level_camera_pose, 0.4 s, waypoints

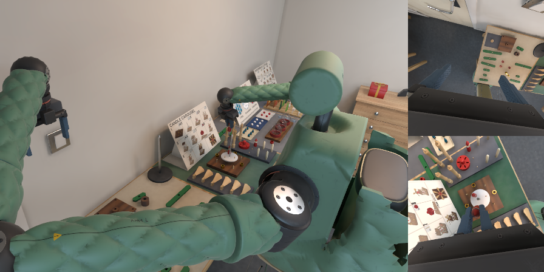R 196 773 1464, 24 94 24, 71 0 -71, 17. L -434 476 731, 0 100 0, 52 0 86, 110. Base. Camera 1051, 3 50 86, 100 -6 0
R549693616524594524571500429017 L392619433500600500552500586110 B500500500

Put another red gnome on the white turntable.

R547704614524594523569500428000
